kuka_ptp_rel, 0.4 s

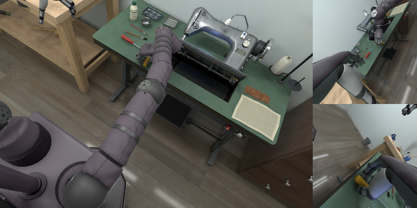R joints -2 80 36 35 -15 67 -98, 749 40 777, 19 12 -97, -33 94 5, 16, tips 14 25 140, 21 56 141, 5 55 140, -13 52 136, -27 53 121. L joints 29 1 15 103 10 45 -53, 519 379 1024, 0 0 -100, -88 48 0, 114, tips 15 25 137, 21 -109 140, 4 -110 141, -13 -110 136, -28 -109 119. Torso joints 458. Camera 80 -315 1646, 47 16 -87, 53 -84 14

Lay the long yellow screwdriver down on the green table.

R: PTP_REL {A1 -0.12, A2 0.40, A3 0.14, A4 -0.73, A5 -0.17, A6 0.32, A7 -0.12}
R: GRIP(1.3)
